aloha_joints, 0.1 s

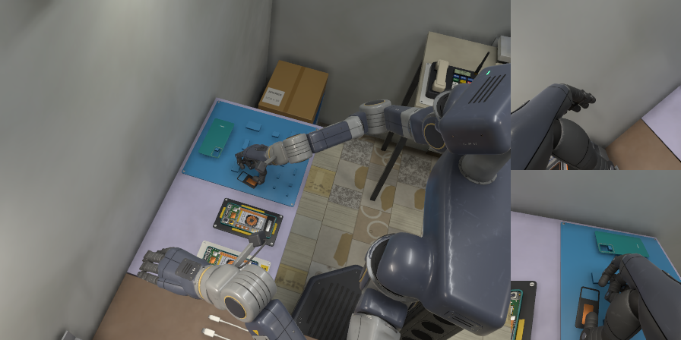R joints 31 47 -84 95 14 -77 83, 531 -55 856, 8 23 -97, 95 -31 0, 25, tips 16 20 107, 16 75 108, 6 44 74, -10 40 66, -21 39 59. L joints 92 85 -57 110 82 -73 17, 452 389 1157, 26 0 -97, -97 0 -26, 96, tips 15 12 123, 21 -106 124, 4 -106 125, -12 -107 122, -28 -104 102. Torso joints 584. Base. Camera 195 613 2029, 23 -50 -84, -88 -48 4
[1.601, 1.491, -0.991, 1.926, 1.429, -1.273, 0.297, 1.00, 0.015, 0.012, 0.123, 0.021, -0.106, 0.124, 0.004, -0.106, 0.125, -0.012, -0.107, 0.122, -0.028, -0.104, 0.102, 0.544, 0.829, -1.467, 1.654, 0.240, -1.343, 1.451, 0.26, 0.016, 0.020, 0.107, 0.016, 0.075, 0.108, 0.006, 0.044, 0.074, -0.010, 0.040, 0.066, -0.021, 0.039, 0.059, 0.584, 0.000, 0.000, 0.000]

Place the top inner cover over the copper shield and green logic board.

[1.602, 1.487, -0.993, 1.928, 1.426, -1.271, 0.297, 1.00, 0.015, 0.012, 0.123, 0.021, -0.106, 0.124, 0.004, -0.106, 0.125, -0.012, -0.107, 0.122, -0.028, -0.104, 0.102, 0.339, 0.790, -1.353, 1.569, 0.091, -1.616, 1.796, 0.25, 0.016, 0.020, 0.107, 0.016, 0.075, 0.108, 0.006, 0.044, 0.074, -0.010, 0.040, 0.066, -0.021, 0.039, 0.060, 0.585, 0.000, 0.000, 0.000]
